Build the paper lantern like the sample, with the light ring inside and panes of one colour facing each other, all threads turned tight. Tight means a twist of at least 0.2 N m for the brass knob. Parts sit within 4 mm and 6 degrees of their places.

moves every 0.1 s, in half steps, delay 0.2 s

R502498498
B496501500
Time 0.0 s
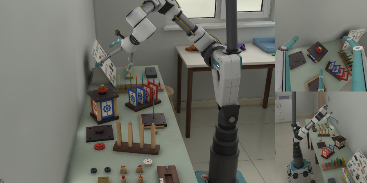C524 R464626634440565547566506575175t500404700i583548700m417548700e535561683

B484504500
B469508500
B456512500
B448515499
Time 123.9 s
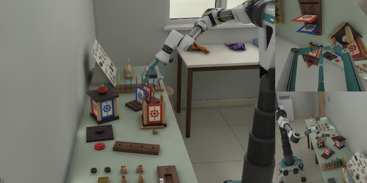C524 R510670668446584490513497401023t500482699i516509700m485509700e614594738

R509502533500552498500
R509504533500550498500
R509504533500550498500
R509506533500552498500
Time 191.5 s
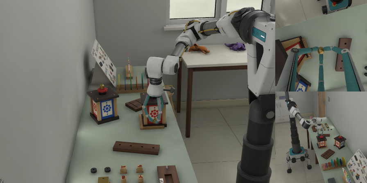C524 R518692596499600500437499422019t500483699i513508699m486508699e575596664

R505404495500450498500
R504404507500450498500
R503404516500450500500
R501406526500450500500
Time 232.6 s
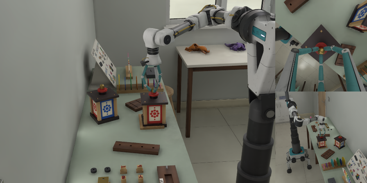C524 R517669636501600500473501596019t500485698i514508698m486508699e599579675

hold
R504494497500524500500
R504494497500544500500t500515495i479491492m522487491
R504494497500542500500
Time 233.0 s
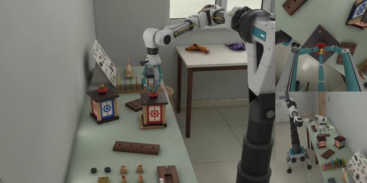C524 R517669636501600500477501597019t500485698i514508698m486508699e599579675

R504496497500528500500
hold
hold
Rt500514496i479492492m521487491
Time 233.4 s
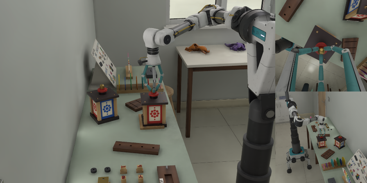C524 R517669636501600499495501600019t500485698i514508698m486508699e599578675

hold
hold
hold
R502496500500538500500t500512496i480493493m519488492
R502496500502576500500i481493493
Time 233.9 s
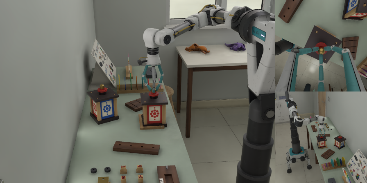C524 R517669636501600499498501600019t500485699i514509698m486508699e599578675

R502496498502606500500m518489492
R504496497502612500500t500512496i482493493
R504496497500586500500
R504496497500552500500
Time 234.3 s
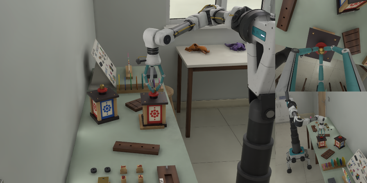C524 R517669636501600500527500596019t500484699i514509698m486508699e599579675

hold
Ri480493493m519489492
hold
hold
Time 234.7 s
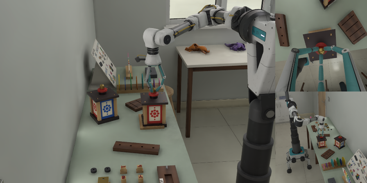C524 R517669636501600499560500580019t500485699i514509698m486508699e599579675

Rt500509497i485494495m515491494
Rt500503499i495498498m505497498
Rt500499500i501500500m499500500
Rt500499500i501501500m499501500
Rt500499500i501501500m498501500
Rt500498500i501501500m498501500
Rt500498500i501502500m498501500
Ri501501500
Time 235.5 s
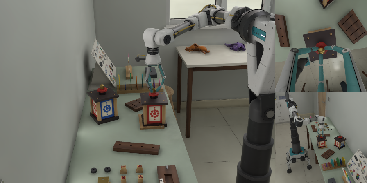C524 R518669636501600499561500579025t500482699i517510699m484509699e599579675

Rt500499500m499501500
Rt500498500i501500500m498501500
R502496498500494502500i501500500
R502496498500458502500t500498500
R502496498500416502500t500499501i501500501
R502498498500384500500
R502498498500368500500
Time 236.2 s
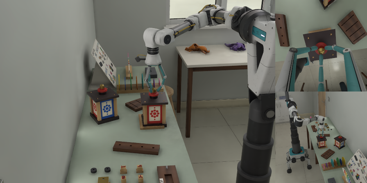C524 R517668636500600500557500582031t500478699i519511699m481511699e599578675

R502498498500362500500
R502496498500358500500
R504496497500358500500
R504496497500356500500
